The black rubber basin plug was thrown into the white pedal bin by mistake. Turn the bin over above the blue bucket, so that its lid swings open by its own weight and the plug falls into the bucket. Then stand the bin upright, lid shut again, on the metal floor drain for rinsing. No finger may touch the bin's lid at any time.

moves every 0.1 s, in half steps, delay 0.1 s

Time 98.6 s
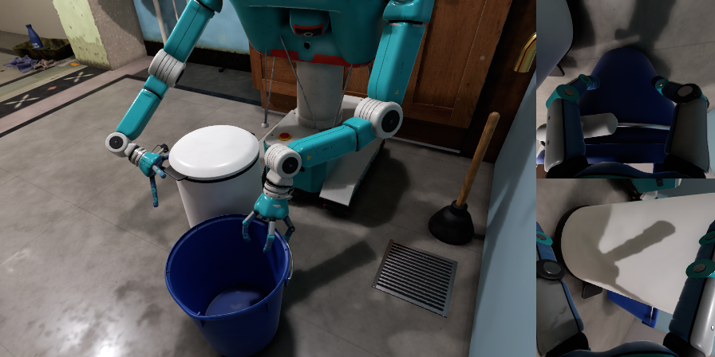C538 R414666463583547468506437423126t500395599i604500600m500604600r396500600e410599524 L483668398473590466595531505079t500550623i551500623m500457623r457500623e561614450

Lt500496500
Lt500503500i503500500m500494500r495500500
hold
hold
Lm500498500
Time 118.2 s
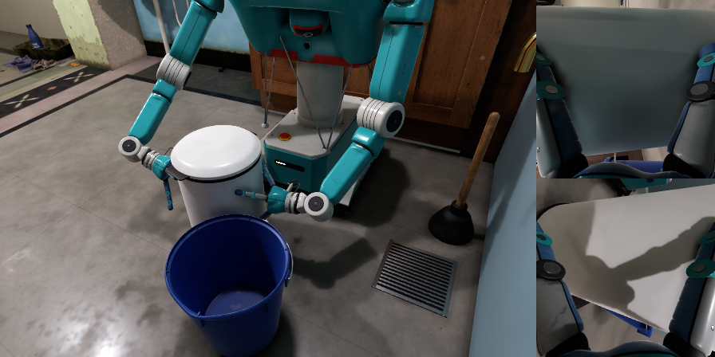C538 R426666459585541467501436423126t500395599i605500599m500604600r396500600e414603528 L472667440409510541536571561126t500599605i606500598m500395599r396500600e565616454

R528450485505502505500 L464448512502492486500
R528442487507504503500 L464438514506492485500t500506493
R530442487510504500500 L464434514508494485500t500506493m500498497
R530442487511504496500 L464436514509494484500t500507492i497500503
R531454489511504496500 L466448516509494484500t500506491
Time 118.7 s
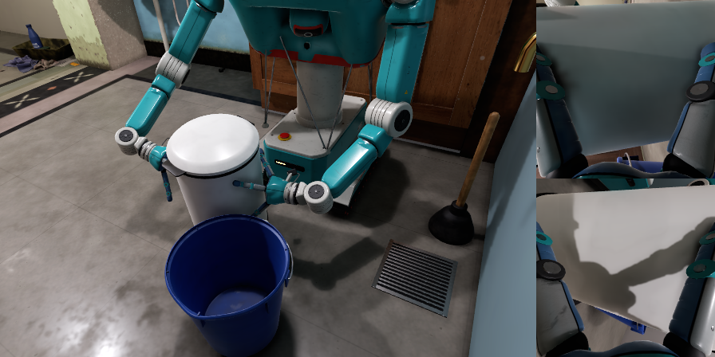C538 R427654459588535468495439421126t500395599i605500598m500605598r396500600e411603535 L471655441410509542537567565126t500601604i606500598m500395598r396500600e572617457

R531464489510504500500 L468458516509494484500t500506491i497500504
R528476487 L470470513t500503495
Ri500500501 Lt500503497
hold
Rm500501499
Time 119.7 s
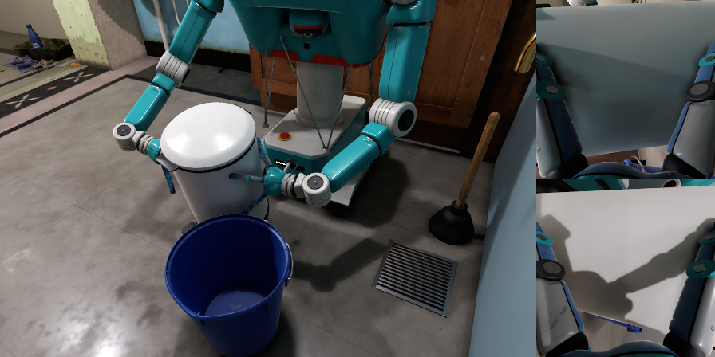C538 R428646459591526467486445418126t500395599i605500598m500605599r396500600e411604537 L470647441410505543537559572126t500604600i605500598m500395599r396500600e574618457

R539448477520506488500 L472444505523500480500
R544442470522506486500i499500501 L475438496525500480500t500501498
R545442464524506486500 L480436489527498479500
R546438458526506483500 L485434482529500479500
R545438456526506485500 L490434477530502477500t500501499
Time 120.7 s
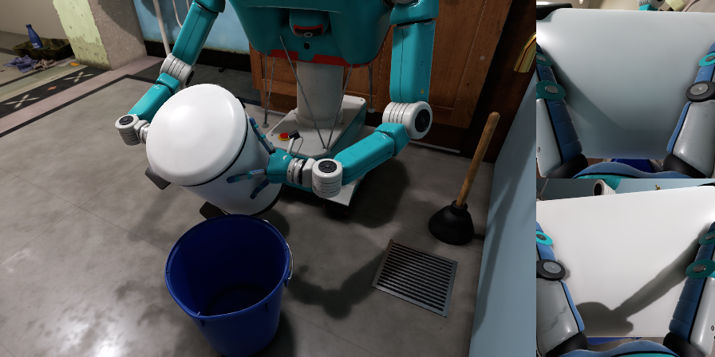C538 R438622443590503456456494410126t500395599i605500599m500605599r394500598e414605533 L475623425410499543543509590126t500604600i604500600m500396600r394500598e580614444

R538440451531500479500 L504436467539502481500i498500503r501500501
R537442453533500478500m500501498 L504438467541502479500t500501498m500497496
R535444454533500478500r501500501 L504440467541502481500
R535446454535500478500i500500499 L504440467541502481500i498500503
R535446454535500478500 L504442467543502478500r501500502
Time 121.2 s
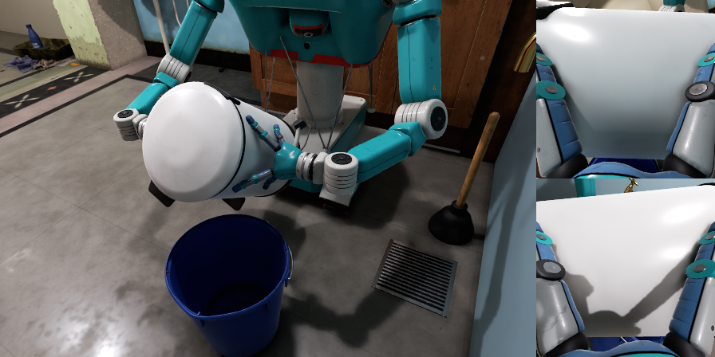C538 R443611432589501455456526414126t500395599i605500600m500604600r394500598e413603526 L480611413411502545543477587126t500604600i605500599m500396600r394500598e584608434

R535446454535500478500 L506442466543502478500m500497495
R533448454535500478500 L506444466543500480500t500502497
R530450452536500476500m500502498r501500502 L504444465543500478500t500502497i499500501m500499498
R530450452538500475500m500502497 L504444463545500478500t500501498m500499499r502500502
R530448452538500475500 L504446463545500478500t500501499
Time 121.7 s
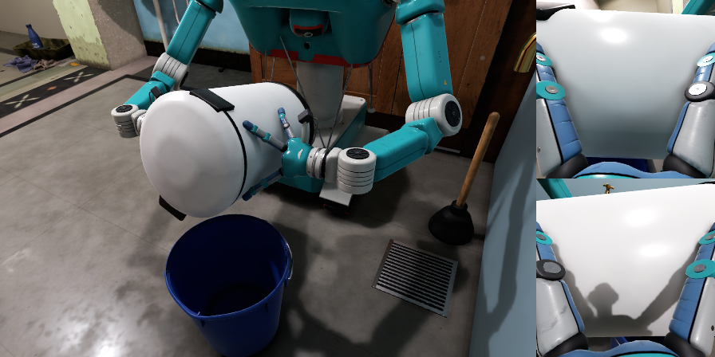C538 R448602421588499453462556427126t500395599i605500599m500604600r395500598e413599516 L484601401412504547537446575126t500604600i604500601m500396600r394500598e585600424

R530450452538500475500m500503496 L502448465545498478500i500500499r502500503
R526450453538500475500 L500446465545498478500
R526452453538500475500i499500501m500502497 L498448466545498480500
R525454455536500476500m500501499 L495450468543498480500m500498497
R524456459535500478500 L493454473540498483500
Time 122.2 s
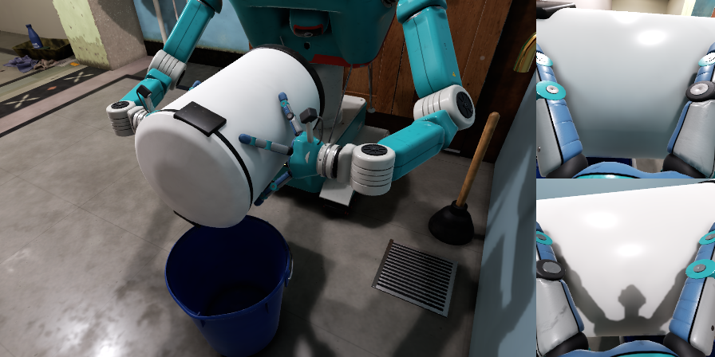C538 R451594409588497453474580447126t500395599i605500599m500604600r395500598e414593505 L488593390413505548525420555126t500604600i605500599m500396600r394500598e584592415

R523460466531502480500r502500502 L488456480536496486500m500498497
R525464467528502483500 L487462484532496486500m500498497r503500503
R525464469526500483500 L484462487532496486500
R527464469525500481500r502500503 L482464489530496487500i499500500r503500504
R528464471527500481500 L480464491530496487500m500498497
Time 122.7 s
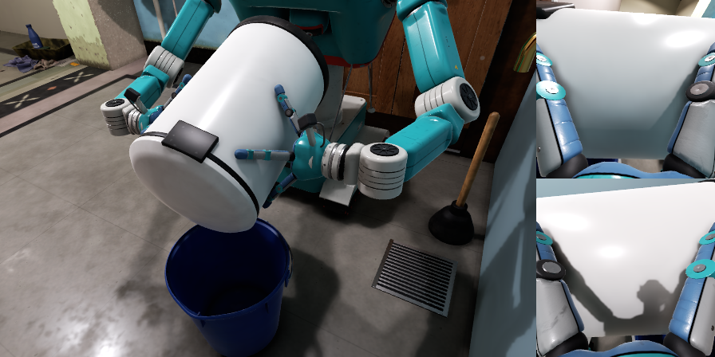C538 R452589402588497452483592464126t500395599i605500598m500604601r394500598e416588499 L488588382413506550515409538126t500604600i605500599m500395599r394500598e581586410

R529466471526500483500 L479466494533496488500
R531464470526502483500 L475466494531496489500
R531466470526502483500i499500502 L473468496530496487500
R531464470525502481500 L473466496530496487500r504500505
R531466470526502483500 L473466496531494489500
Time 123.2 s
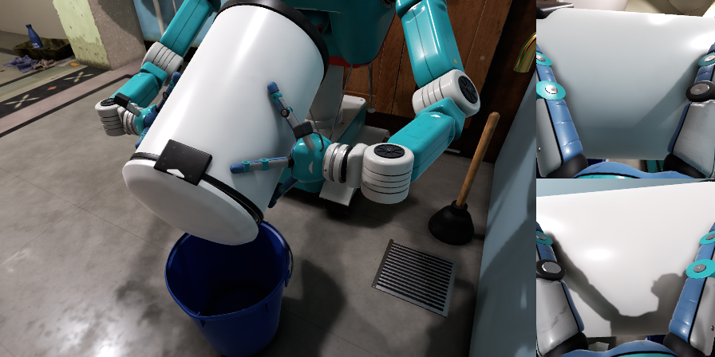C538 R452586396587497451493598480126t500395599i605500599m500604600r394500598e417584494 L488584377414507551505403522126t500604600i605500598m500395599r394500598e578581406

R533466470524502484500r503500504 L471468499529494489500
R533466470524502484500 L471468499529496489500
R531466470526502483500 L471470499529496489500
R531466470526502483500 L469470499528494487500r504500505
R530468473524502484500 L467470499528494487500i499500502r504500505
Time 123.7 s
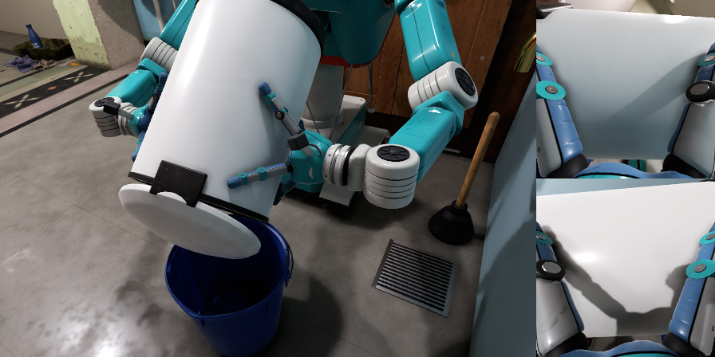C538 R452583391587496451503600498126t500395599i605500598m500604600r394500598e419579489 L487581372415506552495400505126t500604600i605500598m500395599r394500598e573576403

R530468473522504486500i498500502 L470470501527496489500
R532470474520504488500 L470472503523496492500
R532470476516502489500 L469474507521494492500r505500506
R531472479515502491500i498500503 L469476509519494493500m500499498
R533474480513504494500r504500505 L469476511515496495500
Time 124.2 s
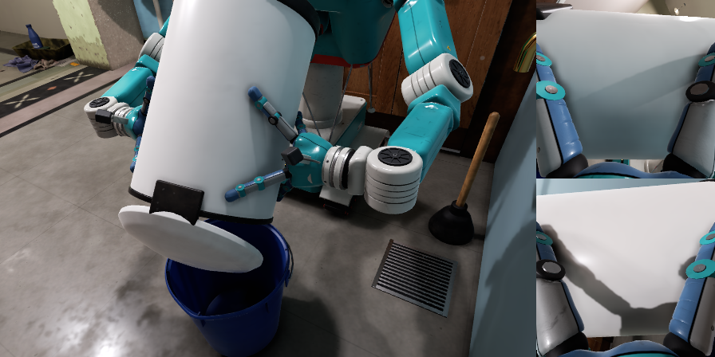C538 R451581388587495451512599511126t500395599i605500598m500604600r395500598e420575485 L486579368415506552487401491126t500604600i605500599m500395598r395500598e570572402

hold
hold
hold
Lm500499499
Lr505500506
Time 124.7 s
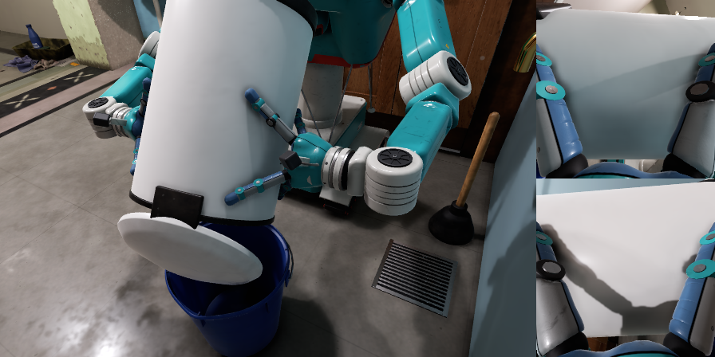C538 R451581388587495450513598514126t500395599i605500598m500604600r394500598e420575485 L486579367415506553485402488126t500605599i605500599m500395598r395500599e569571402

hold
hold
hold
Ri497500503
Rr505500506
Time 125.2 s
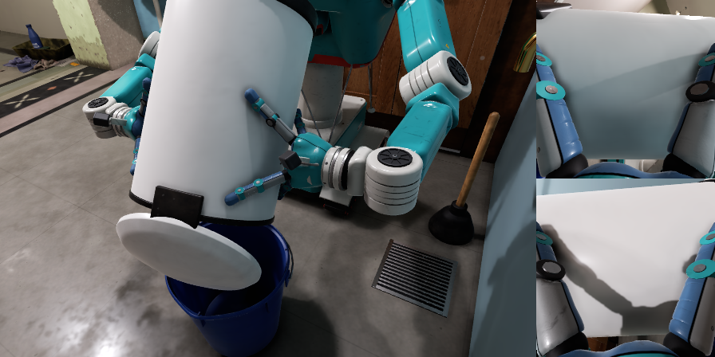C538 R451581388587495450513598514126t500395599i605500599m500604600r394500598e420575485 L486579367415507553485402488126t500605599i605500599m500395599r395500598e569571401

L472480517i498500502
R538480487498502500500i498500502 L475484519503496504500
R543484489493504505500 L479490520497496509500r506500507
R547490492488504510500 L483496521490496512500
R552494493484504513500i499500501 L486500523486498515500
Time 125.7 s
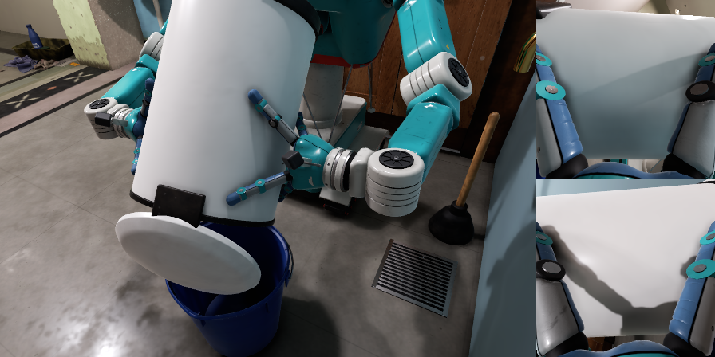C538 R452582388586496450510599508126t500395599i604500600m500604600r395500598e421577486 L488581368415506553489401494126t500605599i605500598m500395599r395500598e570573402

R554498495480504514500 L490502524483498519500
R556500496476506514500 L492506524481498519500
R556502496476506516500r505500506 L492508524481498519500i498500503
R558500496476506516500 L492506526481498521500
R559500498476506516500 L494508525483498521500
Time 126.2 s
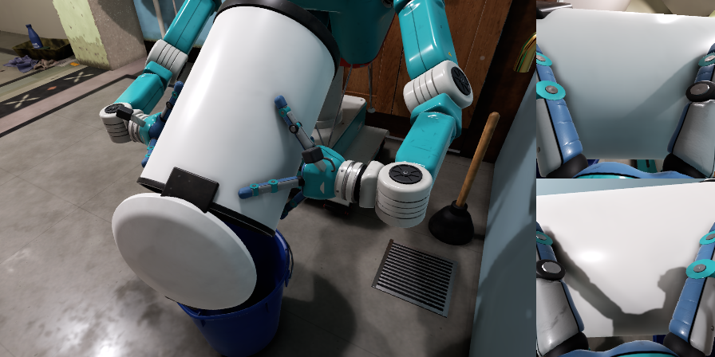C538 R458589390586499449491598483126t500395599i605500598m500604600r395500598e422583490 L493588370416505553507402519126t500605599i605500599m500395599r395500598e573578405

R559500500478506516500 L496508525483500521500
R559500500478506514500r506500507 L495506527483500521500
R561500500478504514500 L496506527483500521500
R559500502478504514500i497500503 L497506529485500521500m500498498r507500508
R562498504478504514500 L497506529486500523500
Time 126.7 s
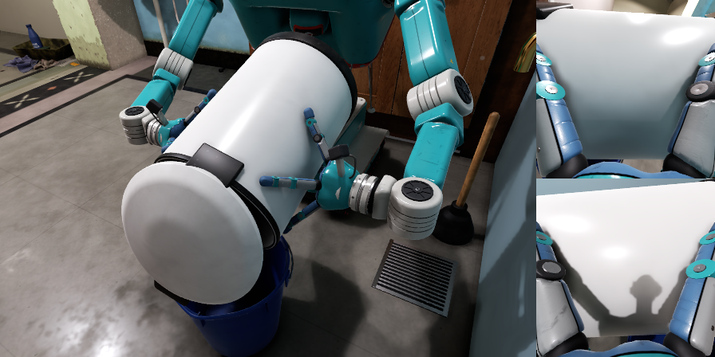C538 R464595393585503447471586458126t500395599i605500598m500604600r395500599e424591495 L499595372416502554527415545126t500605599i605500599m500395599r394500598e577583408

R562500506480504514500 L497506531486502523500m500498497
R562500506480502512500 L498506533488502522500
R562500506480500512500 L500506535487502520500
R562500508480500512500i497500504r506500507 L500506535485500521500
R563500510478500512500 L500504535485500521500
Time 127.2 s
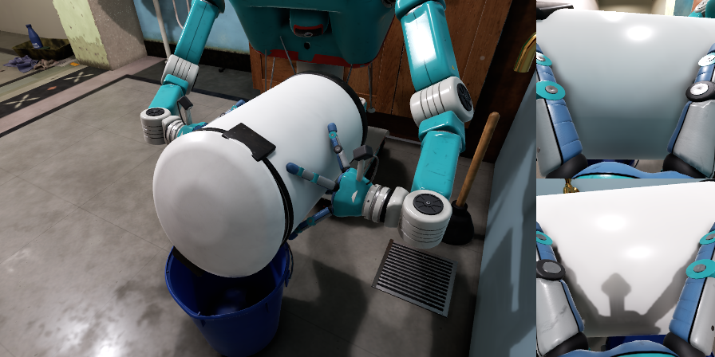C538 R472601397583506445454564438126t500395599i605500598m500604600r395500599e427597500 L507602376417499556543437564126t500605599i605500599m500395599r394500598e581589412

R563500510478500512500 L500504536485502521500
R563498510480498512500 L500502536487502520500r508500509
R561500510480498512500 L502502538487500520500
R561502510477496510500 L503502540485498519500
R561502512477496510500i497500504 L503502540483500519500
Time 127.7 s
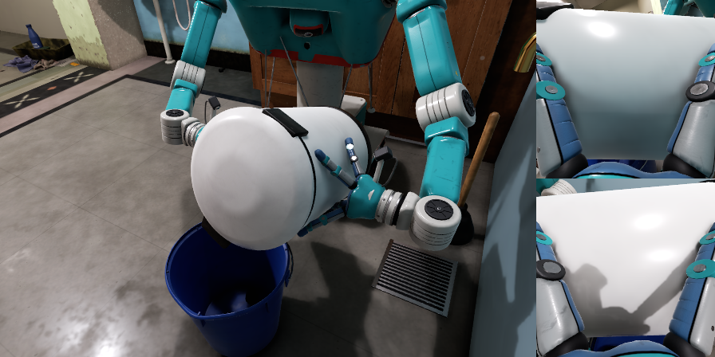C538 R480607403582507444445535424126t500395599i605500599m500604600r395500598e431603506 L514609381417498555553465578126t500605599i605500599m500395599r394500598e587595418

R561500512477496510500 L503502540483500519500r508500510
R561502512475496510500r507500508 L503502542483500519500
R561504512475496510500 L503504542483502517500i498500501r509500510
R563504514475494510500 L505504542483502517500
R563504514478492514500 L507506543480504516500
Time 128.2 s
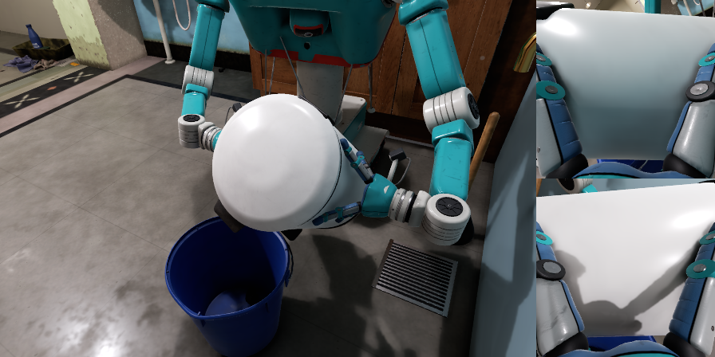C538 R488613409583505444444504417126t500395599i605500599m500604600r395500598e437608512 L522615387416499554554497584126t500605599i605500598m500395599r394500598e594600425

R563506514480492516500 L507508543478508512500
R562508516483490517500i496500505m500502498 L507510541477512506500r509500511
R562510516485490521500 L509514539474516500500
R559512514490490526500 L512516534471518497500
R557512515495488527500 L513516530470520491500
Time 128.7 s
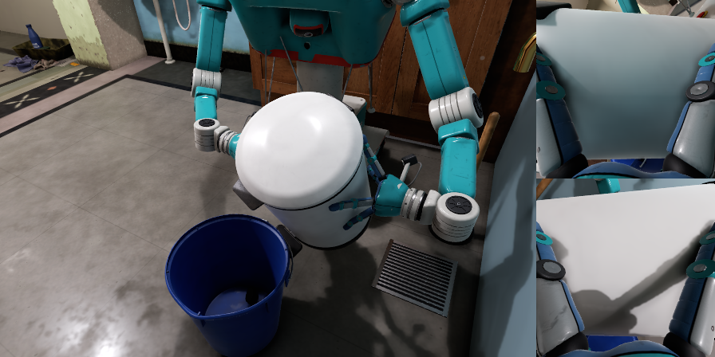C538 R496621416584508446449475418126t500395599i605500598m500604600r396500600e441612517 L531622394418504558557526578126t500605599i605500598m500394598r397500601e599601429

R557514513497488529500m500502498r504500505 L513518526467522485500m500499499
R555516511499490531500 L512520522465522484500i497500503r504500504
R556516509501492532500r501500501 L514522520462522480500r501500501
R558518506501494532500m500501498r496500496 L513522516462522478500r495500494
R559518502501496530500i496500505r494500493 L510522512461522476500r493500493
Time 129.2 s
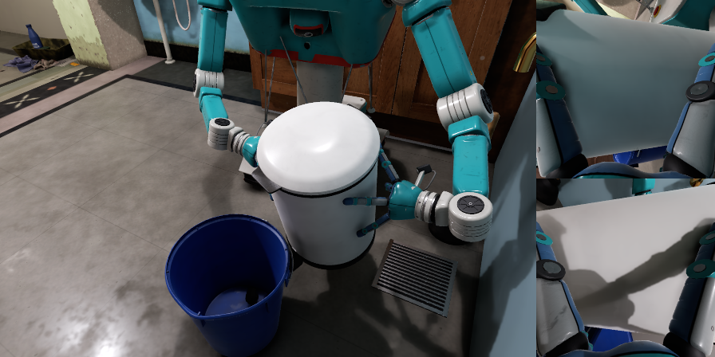C538 R503630423582519446458457420126t500395599i605500598m500605598r401500606e441614522 L541630395425523562565543562126t500605599i605500598m500394598r402500607e604599428

R559522500501498532500 L510524509459522476500m500500499r494500493
R560524496499500533500r496500495 L511524504457522477500m500501500
R561524492496502533500 L511526502456522477500i497500504r497500496
R559522490497502529500i495500506 L508526501457520477500
R558512486498502523500m500501499 L506526499460518478500
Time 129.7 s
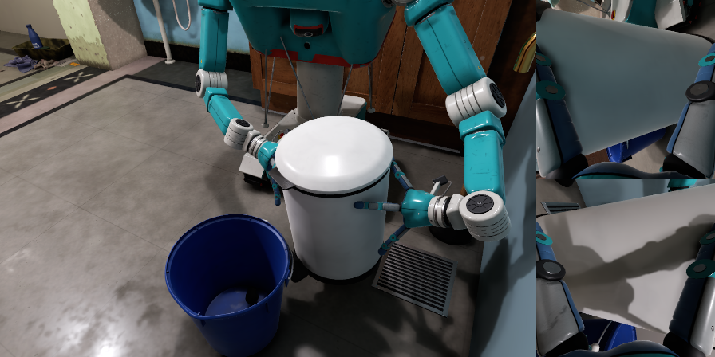C538 R510643427574530440462445426126t500395599i606500598m500605598r398500602e443615526 L551639392437546563577550540126t500605599i605500598m500394598r398500602e606594424

R558502484498502514500 L502524502464514480500i497500504
R554494483502502510500m500501499 L497518505471512483500
R550484481i495500506 L490510510477508486500
R543472478508498501500 Lm500501501
R541468479
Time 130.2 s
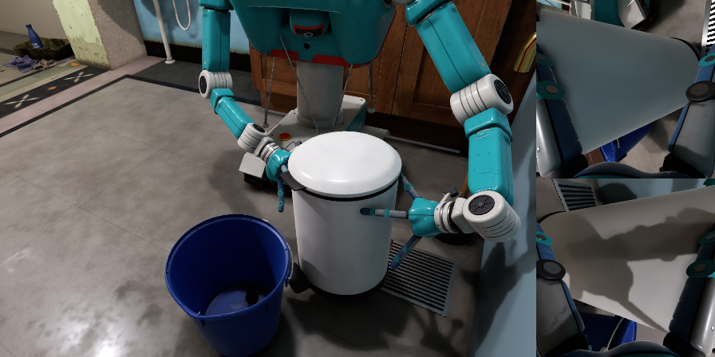C538 R514651428568534435466437431126t500395599i605500599m500605599r398500602e446616526 L556646389444559559582552526126t500605599i605500599m500395598r398500602e608593424

hold
hold
R541470479 L480496512490504488500i498500502
R545476480512500500500 L487504506485506482500
R552486481514502502500 L494514501480508479500
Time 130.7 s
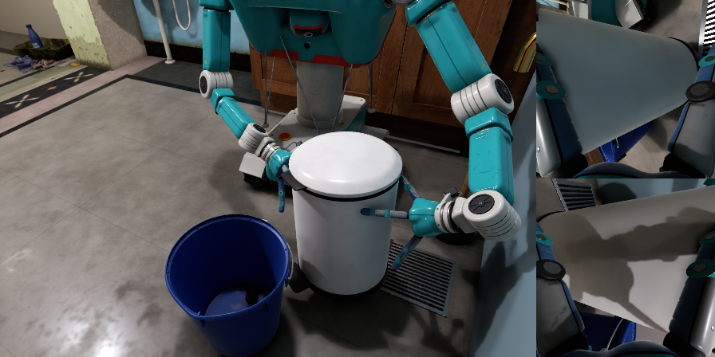C538 R514650428568533435465437431126t500395599i605500598m500605599r398500602e447616526 L557646389446560558583551524126t500605599i605500599m500395598r398500602e607593423

R558498482517504505500 L500526498480510475500
R560504482517504505500i494500507 L501532496478512475500i497500503m500501501
R555504480515502504500 L498534498480510477500m500501502
R551502477513502504500 L492530503482508481500
R542496475 L485522509
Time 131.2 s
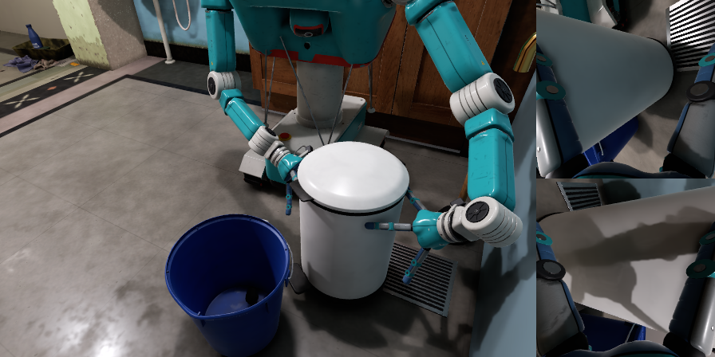C538 R520658429564539434463440429126t500395599i605500599m500605599r398500602e454617526 L562656384459573554590541513126t500605599i604500599m500395599r398500602e605591420

R538488475 L478512512
R534482474 L476506514
Ri495500506
hold
hold
R523488482506498501500 L488502510495500495500
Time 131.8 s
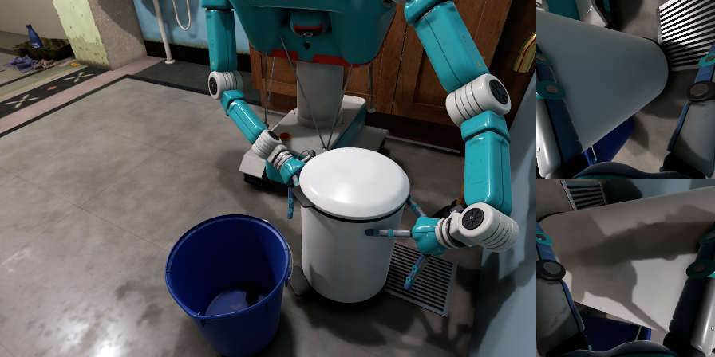C538 R520661429563539433462440430126t500395599i605500599m500605598r398500602e454617526 L563658384459574553590541511126t500605599i605500598m500395599r398500602e603592420

R511498492502498500500 L493500505495500497500
R500498500 L505498491495500495500
R487494508503498506500m500501499 L515496479493502493500
R469496518501500508500i497500503 L517498469488508490500i501500499
R449498525503504506500 L510498462484512487500i504500495m500498498
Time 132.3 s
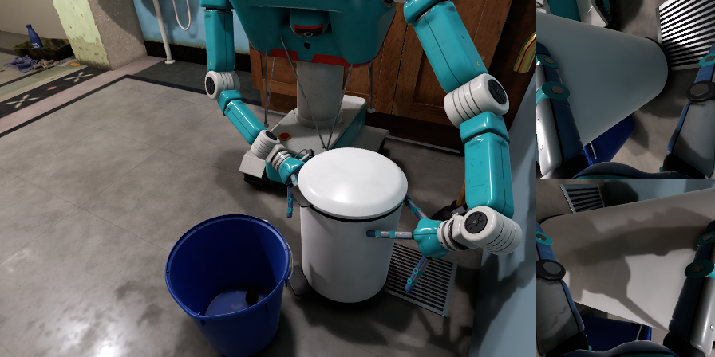C538 R518660432564537433461440430126t500395599i602500603m500604601r397500602e450617529 L564659382461575553591541510126t500605599i600500605m500397601r398500602e600590417

R436498531505508505500i502500498 L503498457479516485500
R427492535505510503500i506500494 L502496453479520483500i504500495
R417488537505510503500m500501498 L499492447477522482500
R411484536505512505500i504500495 L493488446476522480500
R408480532507514505500 L489482447476522480500
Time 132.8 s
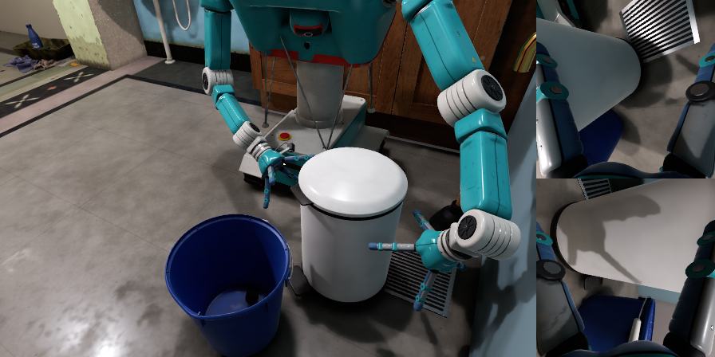C538 R498659441557542429458441431126t500395599i604500601m500604601r397500602e443618546 L565659368482589543596526486126t500605599i602500602m500396600r398500602e591584410

R407478526507516503500 L483474448477524482500
R406472522507518503500 L474460446477524482500
R408470522509518505500 L466448445479522481500
R406468520509518505500 L459430448481516485500
R406468520509518505500 L452416457486510490500
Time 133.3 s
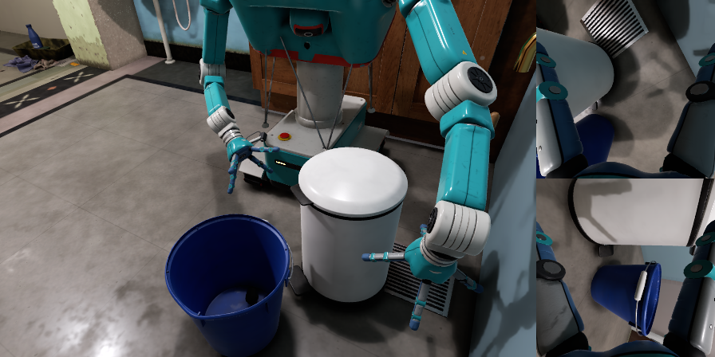C538 R472653448543550425449445434126t500395599i603500602m500602603r397500602e437616560 L559650353506597525593504462126t500605599i603500602m500396600r397500602e580576404

R408468520509518507500 L448410470493502497500
R408470520509518507500 L446410483500494502500
R408468522509518505500 L437414499505484505500
R408466522509518505500 L425426513509478505500
R408468520509520507500e483488519 L415446527509476503500
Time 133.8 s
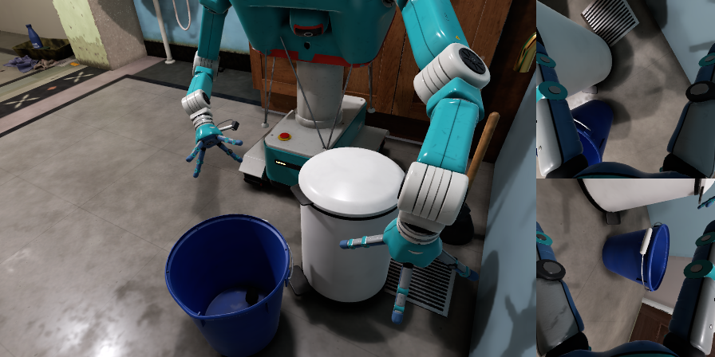C538 R445645453527559424440448439126t500395599i603500602m500602603r397500601e431612567 L543627347505597523595503468126t500605599i603500602m500396600r397500602e571566399

R408468520509520507500e484488515 L409462536506476499500
R410466521509520507500 L404478543505476493500
R412466521509518507500 L402488545503476491500
R422470517507516505500 L407498548500478490500
R430472516507516505500 L407502552500480490500
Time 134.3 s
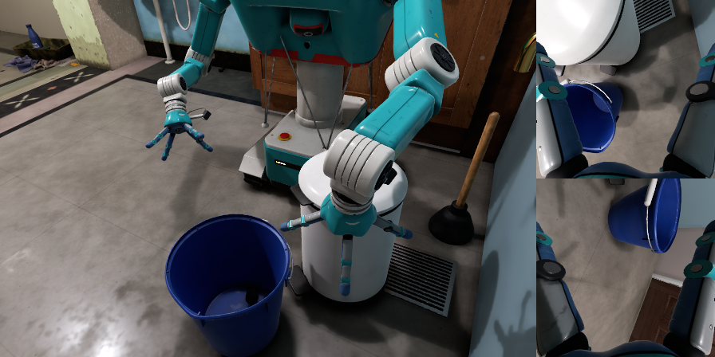C538 R420637459510566426433449446126t500395599i603500602m500602603r397500601e424608570 L517620358504596528600499490126t500605599i603500602m500396600r397500602e556566402

R440476514507514505500 L408506556498480488500
R451480510505510503500 L412506558496480487500
R461484509505508503500 L413506562492480487500
R471488507502506502500 L416506565490482488500
R485492505500504502500 L421508572486482488500
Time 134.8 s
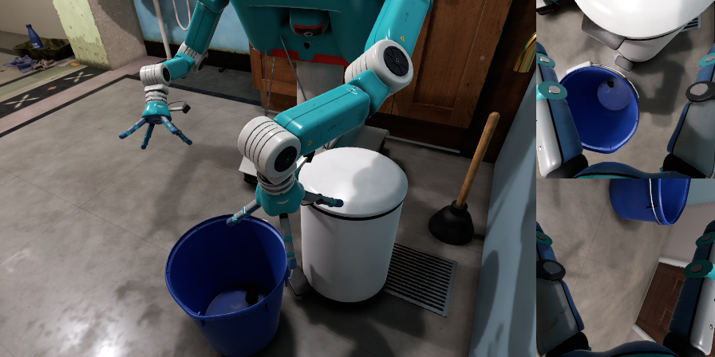C538 R406633462500570429429450451126t500395599i603500602m500602603r397500601e419606571 L492623374510596525599487510126t500605599i603500601m500396600r397500602e539567410

L426508578484484489500e461516531
L435514582480486487500e467522532
L442520587478488488500e470530540
L457534591476490490500e479542542
L473544590476494492500e491546542
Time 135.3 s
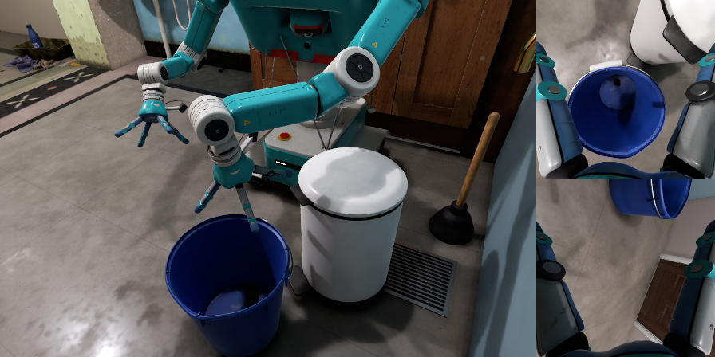C538 R404632463499570429428450451126t500395599i603500602m500602603r397500601e419606571 L474628397519598509594479526126t500605599i603500601m500396600r397500602e530575420

L489556587477498494500
L504566583479502495500
L519570574481504497500
L530570570483506495500
L546568565485508492500
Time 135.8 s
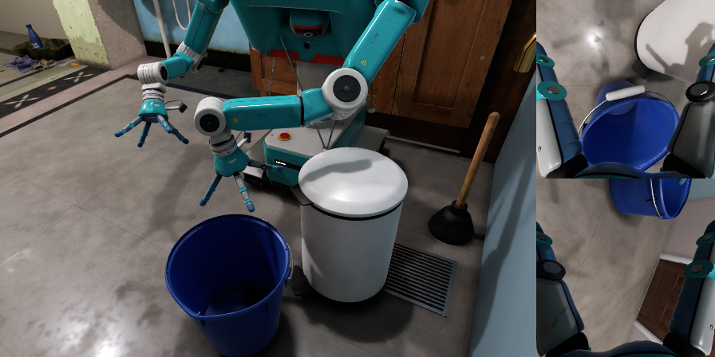C538 R404632463499570429429450451126t500395599i603500601m500602603r396500601e419606571 L474645419524597489593481530126t500605599i603500601m500396600r397500601e534590430

R500496500 L555562560486508490500
L559550551490508490500
L556538541494508489500
L552528532496506489500
L546518523496504489500
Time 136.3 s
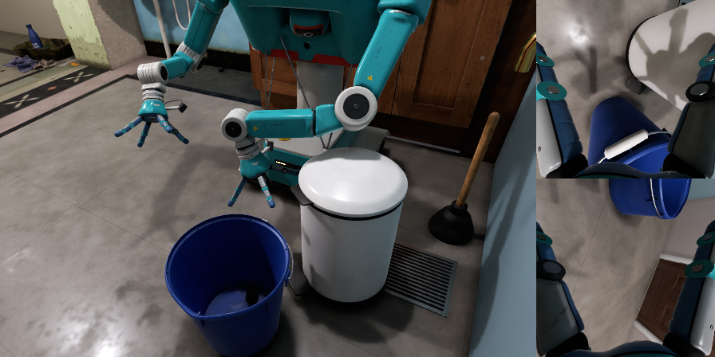C538 R404632463499570429428450451126t500395599i603500601m500602603r396500601e419606571 L489660433531592477593475525126t500605599i603500601m500396600r397500601e544601436

L537510516496504490500
L526506512499502494500
L513502506
L504498501500500498500
hold
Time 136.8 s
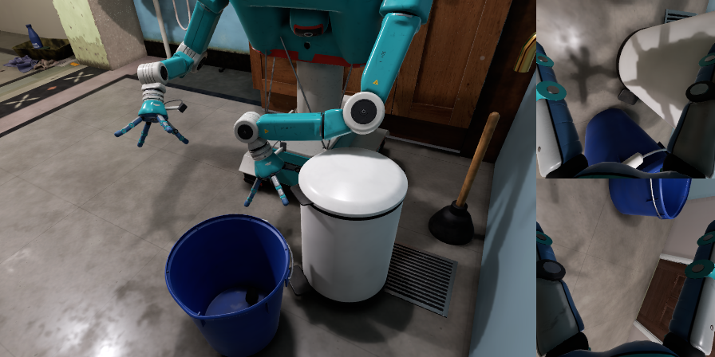C538 R404632463499570429429450451126t500395599i603500601m500602603r396500601e419606571 L496663436536590475592470523126t500605599i604500601m500396600r397500601e548603437

hold
Le497494492
Le492480475
Le485464460
L498496500e478456455
